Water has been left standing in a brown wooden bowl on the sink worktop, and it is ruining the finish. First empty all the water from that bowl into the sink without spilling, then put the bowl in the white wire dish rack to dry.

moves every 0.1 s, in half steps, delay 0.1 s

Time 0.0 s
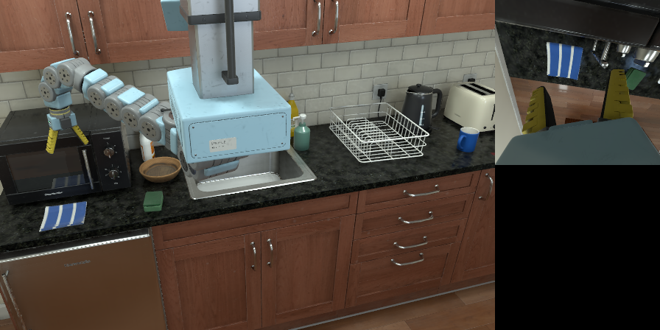C529 R335668588497600500578502563092e388608563

hold
B500497500
B500491500
B500481500
B500471500
B500463501
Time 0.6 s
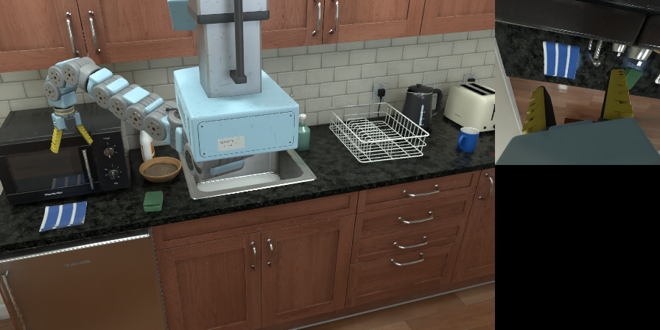C529 R340668590497600500577502563092e392608564

B501455501
B501448500
B500443500
B500438501
B500435501
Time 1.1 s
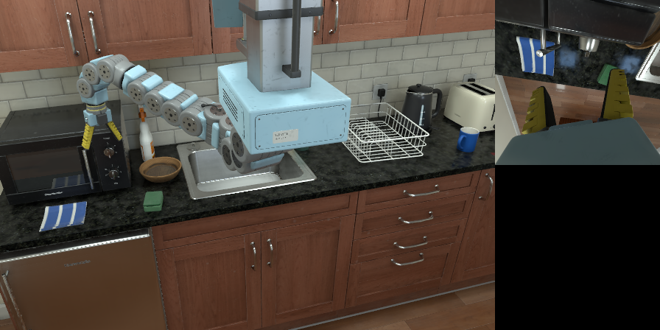C529 R370668597497600500577502563092e423608572

B500433501
B500433501
B500434501
B501435500
B500438500
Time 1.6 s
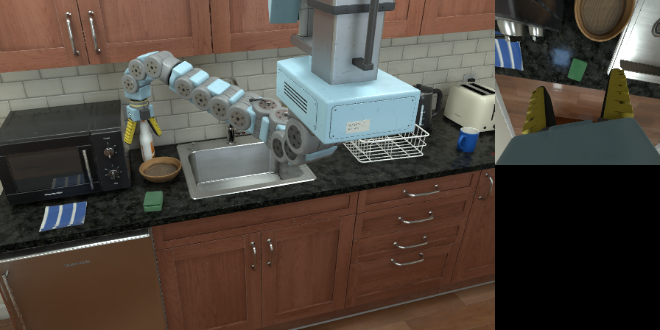C529 R402668605497600500577502564092e452608580

B499444501
B500450501
B501456500
B500464500
B500473501
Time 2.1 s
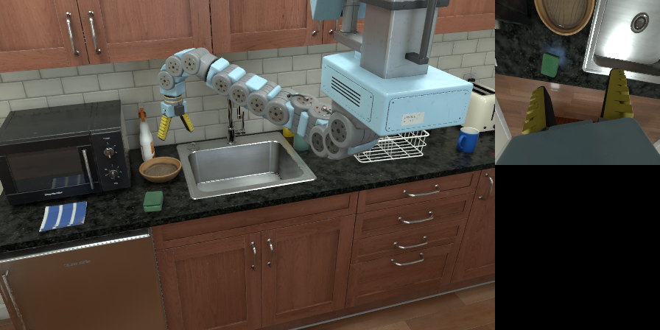C529 R430668613497600500577502564092e481608587

B500481501
B500490500
hold
hold
hold
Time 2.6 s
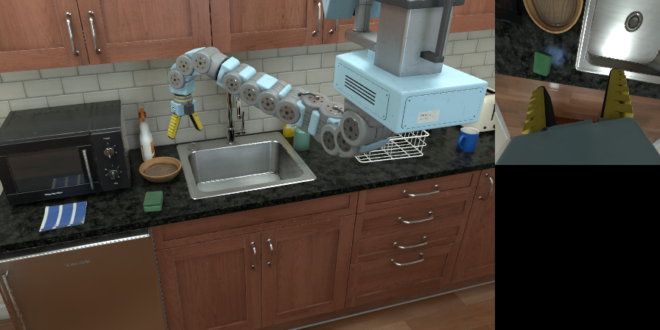C529 R436668615497600500577502564092e490608590

hold
R498500500
R492506499498506502500
R482516499497516507477
R467530500494530513500
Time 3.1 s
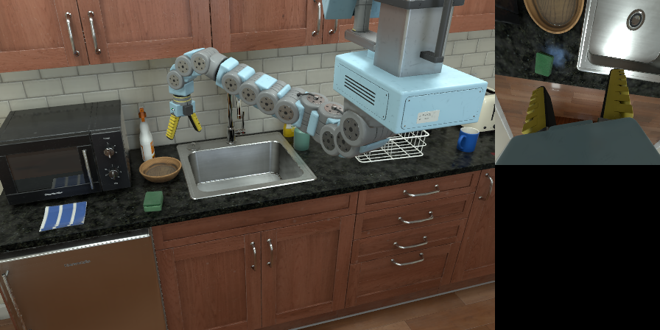C529 R435669614496600499579504561092e489608590

R458544501493542517460
R454556506494550521460
R459564511494554521472
R467568518496556523500
R471568521498558523500e526594498
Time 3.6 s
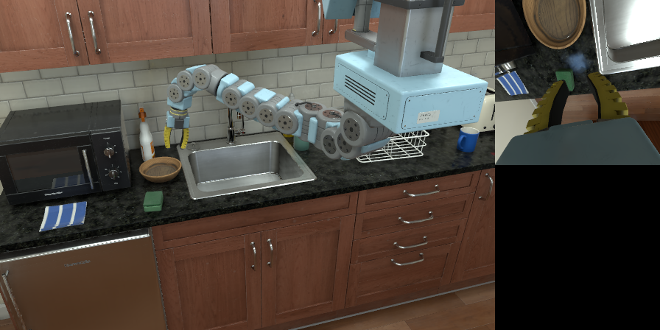C529 R424683616479598499596521521036e488621591

R484564523500556524500e533582492
R490558526502552524500e532590484
R492548524504548526500
R500546522506544523500
R504538522506540523500
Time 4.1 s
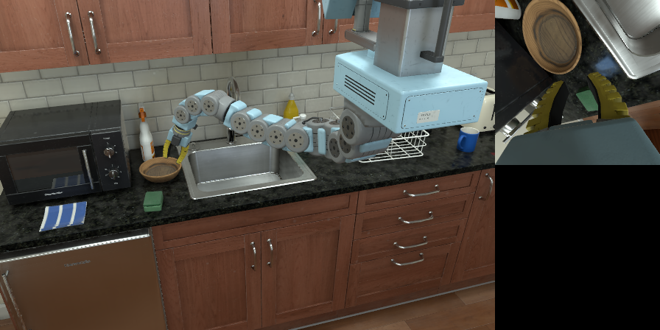C529 R421699622463592514589539475036e494644588

R504526522508538525500
R507520519510536523500
R508516513510528521500
R506508511509520517500
R508506509506514509500
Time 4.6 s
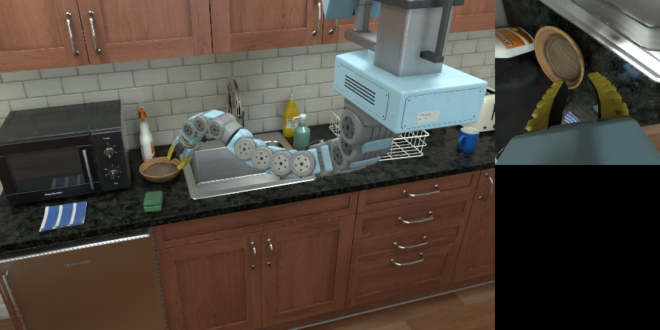C529 R422705627452581533567558453036e497667572

hold
hold
hold
R501518506
R500538510498500498500
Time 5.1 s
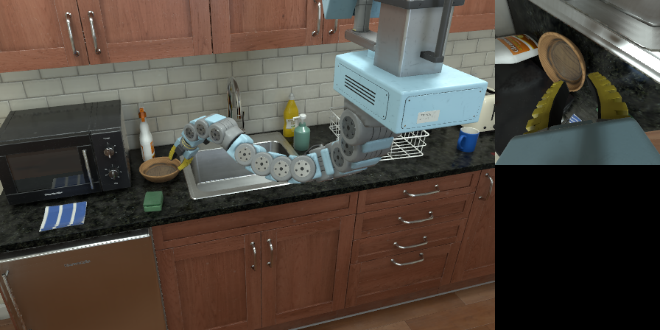C529 R423705628452580536564560452036e497668570

R493552515495500495500
R483558519495500493500
R481550520
R484542515
R486532511
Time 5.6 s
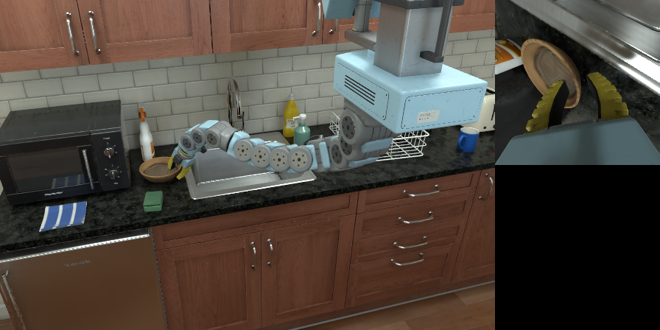C529 R419720632456583534567556450036e496668579

R488522510
R492510503
hold
R500498500500500502464
hold
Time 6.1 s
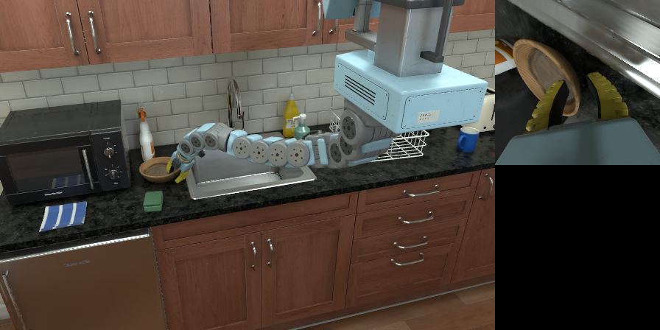C529 R417724634455583534566556450031e495667583

hold
hold
hold
hold
R502502502
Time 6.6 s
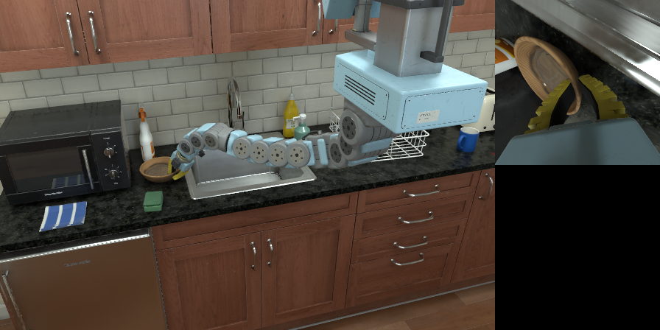C529 R417723634455583534566556451005e495667583

R502494502500500500500
R502484500503500504500
R500464498508500511500
R503450495513500516500
R508448497511500514500
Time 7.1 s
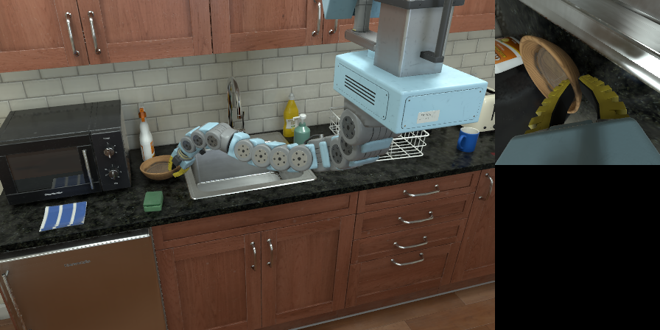C529 R417718633451579536564561453005e497669581

R506460497
R500476502
hold
hold
hold
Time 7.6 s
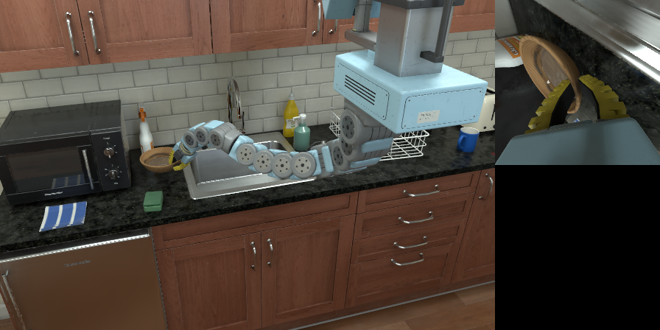C529 R419711633448576538561565455005e498671575

R500496500
R500496500502500502500
hold
hold
hold
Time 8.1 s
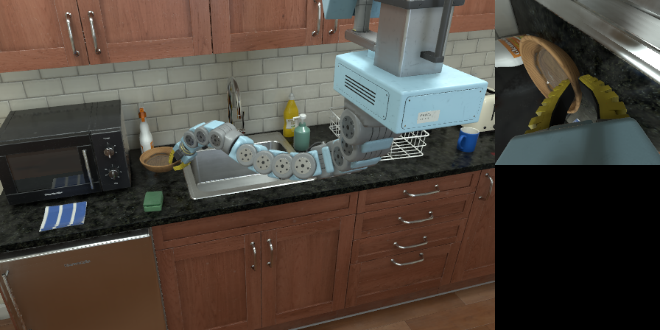C529 R419711633448576539561565455005e498671575

hold
hold
hold
R502498500
R511496502
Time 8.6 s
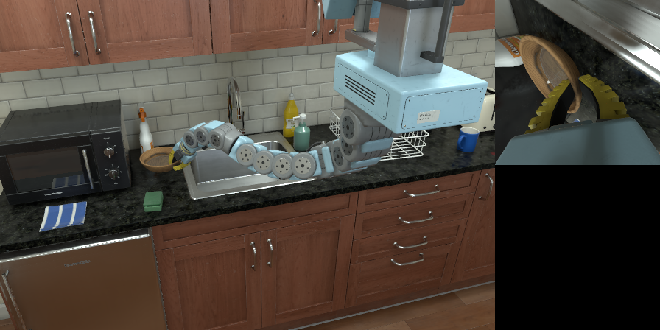C529 R419711633448576539561565455005e498671575

R525496502500502502500
R546498498500508500500
R568500494501514496500
R584502494501516494500
R593500496499518496500
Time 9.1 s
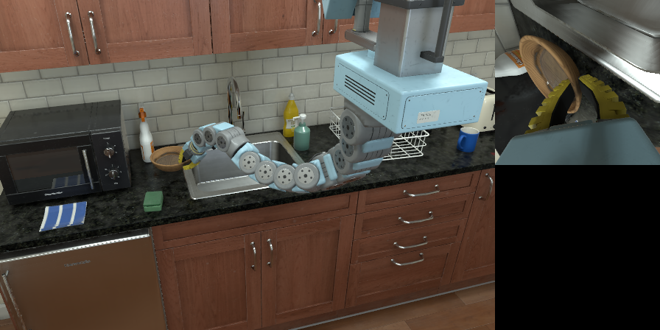C529 R434710632452577542558564450005e501677563

R599502499499516496500
R602502503501514496500
R605504506502514498500
R601502509500514498500
R593498510496518503500
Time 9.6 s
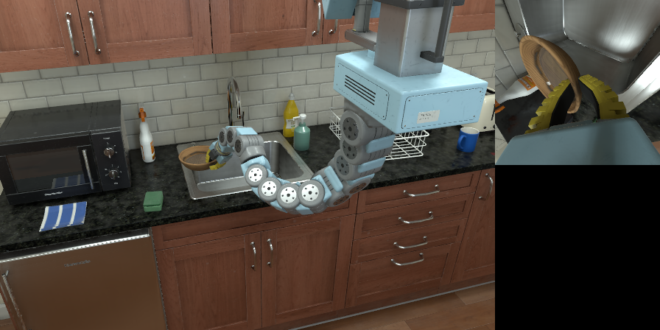C529 R460711632458577547552564443005e505681552

R577492509493524507500
R554492505490528512500
R533488502488528514500
R516488501487528517500
R506488499487530518500
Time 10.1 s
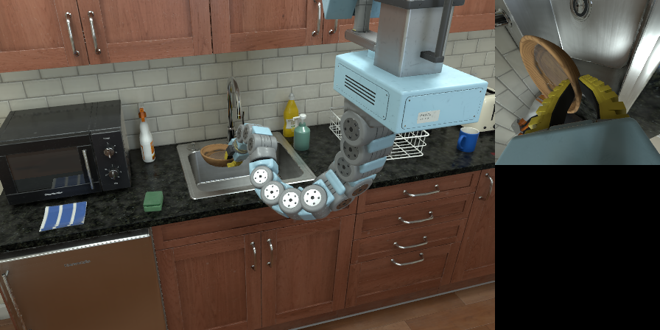C529 R476708633461578549530561427005e509682550

R500490498487528518500
R496490499487528518500
R490490500487528518500
R484490499487526520500e498502502
R482492499489526520500e494506503
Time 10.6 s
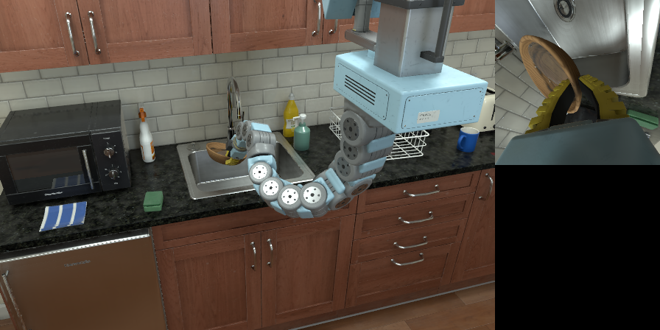C529 R474706633461578549495551414005e508678549

R482492499489526520500
R480492499490526522500
R480490501490526522500e498502500
R482490503492526522500e498510500
R483490505494526523500
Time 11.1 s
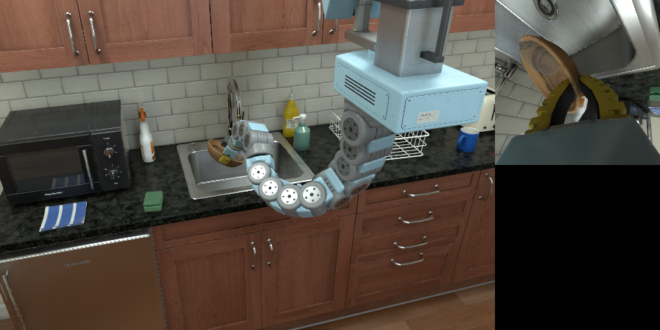C529 R470704633458576550466538414005e507678549

R483492505492526524500e499506496
R485492505492526524500e500512500
R485490507492524526500
R487490506492524526500
R490486510495524527500e502506498
